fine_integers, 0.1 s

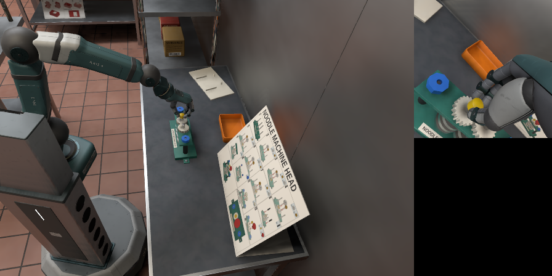R 259 -440 130, 0 0 -100, 38 -92 0, 11, tips 16 33 124, 24 60 125, 6 59 125. Base. Camera -544 -612 883, 68 5 -73, 15 -99 7
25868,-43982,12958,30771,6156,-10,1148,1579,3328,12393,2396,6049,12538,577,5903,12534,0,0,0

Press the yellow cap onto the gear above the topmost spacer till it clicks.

25862,-43982,12546,30769,6121,-57,0,1708,4796,11874,2228,5156,12241,553,5128,12213,-4,-1,-3
